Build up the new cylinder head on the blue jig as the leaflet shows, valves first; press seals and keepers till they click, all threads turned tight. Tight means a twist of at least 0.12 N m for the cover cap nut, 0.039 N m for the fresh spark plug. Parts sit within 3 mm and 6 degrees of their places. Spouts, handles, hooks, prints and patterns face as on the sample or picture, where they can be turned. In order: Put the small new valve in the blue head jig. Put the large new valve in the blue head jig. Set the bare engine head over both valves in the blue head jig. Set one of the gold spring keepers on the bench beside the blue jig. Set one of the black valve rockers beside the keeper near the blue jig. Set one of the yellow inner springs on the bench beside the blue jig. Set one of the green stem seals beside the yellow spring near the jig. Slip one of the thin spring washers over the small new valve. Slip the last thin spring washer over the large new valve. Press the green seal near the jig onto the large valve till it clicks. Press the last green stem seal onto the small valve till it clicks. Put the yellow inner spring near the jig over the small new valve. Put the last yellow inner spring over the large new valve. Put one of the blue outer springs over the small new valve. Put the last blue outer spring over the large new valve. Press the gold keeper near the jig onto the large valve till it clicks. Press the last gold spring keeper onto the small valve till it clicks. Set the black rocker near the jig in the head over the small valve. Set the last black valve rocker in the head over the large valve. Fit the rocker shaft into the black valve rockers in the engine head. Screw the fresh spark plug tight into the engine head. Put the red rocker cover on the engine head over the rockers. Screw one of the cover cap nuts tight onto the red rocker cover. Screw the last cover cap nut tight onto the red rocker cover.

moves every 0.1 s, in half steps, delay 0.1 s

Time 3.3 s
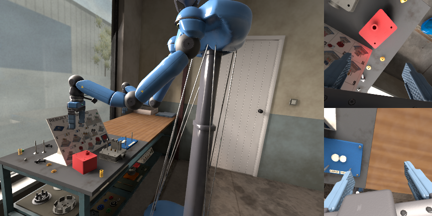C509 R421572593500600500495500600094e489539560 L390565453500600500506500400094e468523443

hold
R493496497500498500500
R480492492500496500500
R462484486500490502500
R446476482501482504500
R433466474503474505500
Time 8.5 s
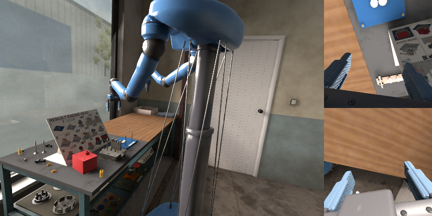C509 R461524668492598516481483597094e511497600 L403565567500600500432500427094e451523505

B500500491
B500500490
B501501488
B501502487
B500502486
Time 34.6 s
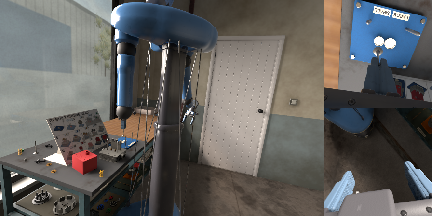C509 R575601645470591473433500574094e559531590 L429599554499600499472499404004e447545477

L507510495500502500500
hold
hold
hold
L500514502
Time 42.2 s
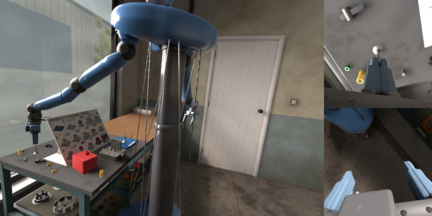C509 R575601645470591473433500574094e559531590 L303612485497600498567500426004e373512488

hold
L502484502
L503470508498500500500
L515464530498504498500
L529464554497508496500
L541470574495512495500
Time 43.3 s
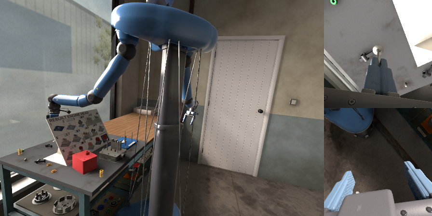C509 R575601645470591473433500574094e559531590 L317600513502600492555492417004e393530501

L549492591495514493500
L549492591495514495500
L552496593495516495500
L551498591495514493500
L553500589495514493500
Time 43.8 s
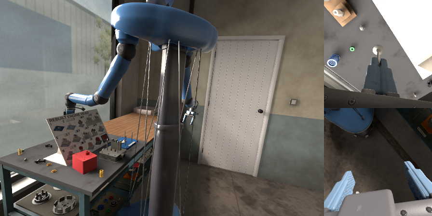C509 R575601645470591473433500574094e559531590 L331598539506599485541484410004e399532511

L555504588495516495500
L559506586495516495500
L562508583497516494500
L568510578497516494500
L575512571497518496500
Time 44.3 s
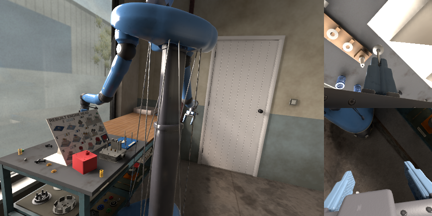C509 R575601645470591473433500574094e559531590 L348600562509597479527478406004e403530523

L581510562497518496500
L590512552500518498500
L595510535502518498500
L600508518504518499500
L603504497506518499500
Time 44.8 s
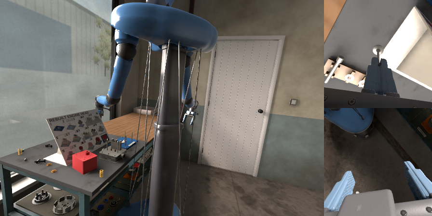C509 R575601645470591472433500574094e559531590 L371603576506597477510476403004e414533528

L602500481508518499500
L596496466510518500500
L592492454510518500500
L589488449510518500500
L586486445512518502500
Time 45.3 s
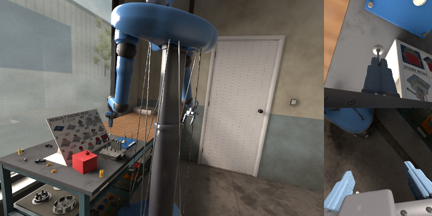C509 R575601645470591473433500574094e559531590 L398602569502599485493485401004e434544510

L584486442512518502500
L581486438511518502500
L575488441511516502500
L568490444510516500500
L557496454508514501500
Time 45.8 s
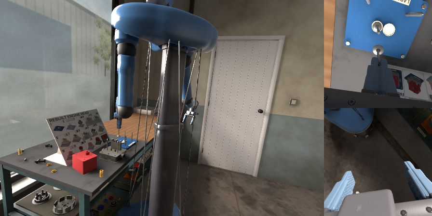C509 R575601645470591473433500574094e559531590 L421598553497600496476496403004e447546482

L545504464506510501500
L529510477504506501500
L514514488
L505510495502500500500
hold
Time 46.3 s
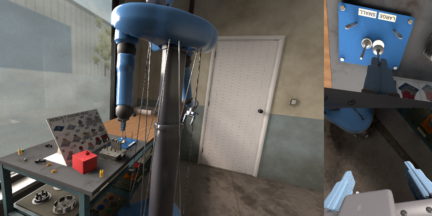C509 R575601645470591473433500574094e559531590 L429600546496600501470500405004e449543468

hold
hold
L500514500
L502526498500502500500
L502528498
L500522500
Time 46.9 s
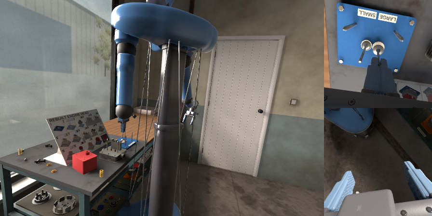C509 R575601645470591473433500574094e559531590 L430603545496600501469500405004e450543467

L500516500
L500510500
L500506500
hold
hold
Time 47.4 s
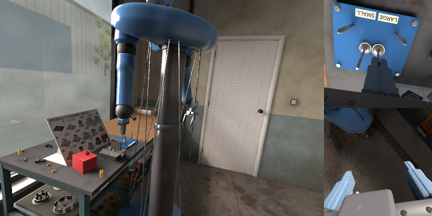C509 R575601645470591473433500574094e559531590 L430607545496600501469500405004e450543467

L500500500500500500510
L500500500500500500509
hold
hold
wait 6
L500486500
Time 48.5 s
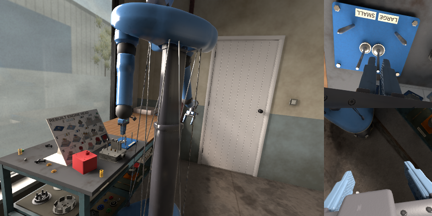C509 R575601645470591473433500574094e559531590 L430607546496600501469500405013e449543467

L500472500
L495456505500502500500
L488446514502506500500
L475444531506516501500
L465446544511526504500
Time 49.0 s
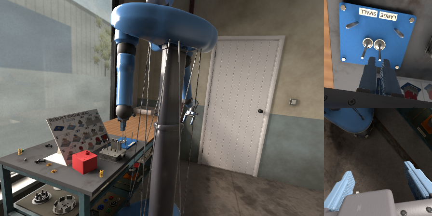C509 R575601645470591473433500574094e559531590 L428599547496600502467501406013e450543468

L461450549513528506500
L465456546511526504500
L470464537509520505500
L477472530507516505500
L483480521505512503500
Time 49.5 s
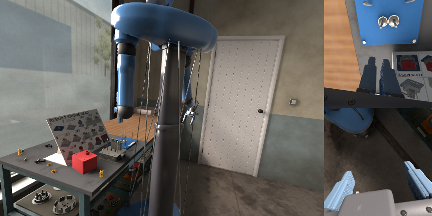C509 R575601645470591473433500574094e559531590 L419586559494599513446508416013e449545477

L488486512504506501500
L495492507
hold
L500500500
hold
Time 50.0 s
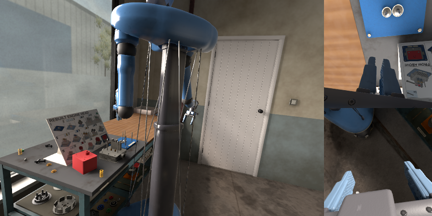C509 R575601645470591473433500574094e559531590 L416583562494598517441510420013e448545480

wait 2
B498499500
B493494500
B486487500
B478481500
B473476500
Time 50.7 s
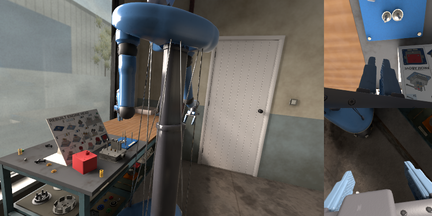C509 R579601643470591472433501574094e562531589 L420583561494598516441510420013e452545479

B469472500
B463465503
B464461508
B470470501
B477481497
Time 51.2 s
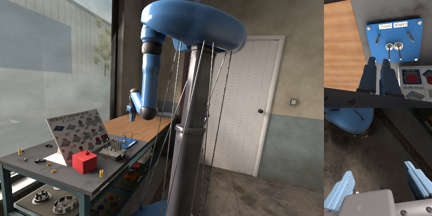C509 R606602636468591473433499574094e580533581 L448581552492598517441509420013e473546474

B484490497
B492496498
B499501500
B503503507
B504503518
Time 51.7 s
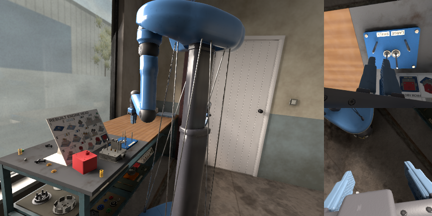C509 R607600633471592472432501573094e593532578 L449583548495598517443511419013e485546469

B503501531
B501499544
B498498557
B496499567
B492499575
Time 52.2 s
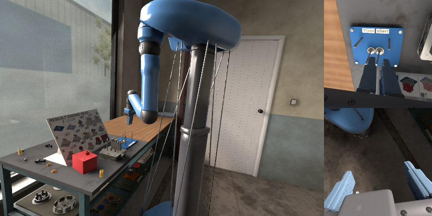C509 R584601643475591468421500562094e581531585 L441583535492598515456510411013e487545461

B489499576
B488498574
B490499570
B493500563
B496500554
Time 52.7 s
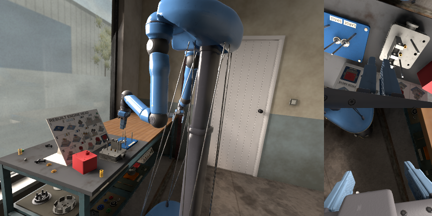C509 R546601648484591462408500538094e556531592 L438582505487598512482510402013e499545447

B498500543
B499500530
B499500516
hold
hold
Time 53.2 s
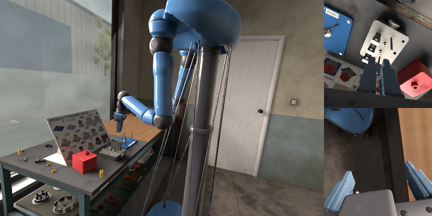C509 R526601647489591461404500527094e541531593 L436583492486598511494510401013e507545440

hold
hold
hold
hold
hold
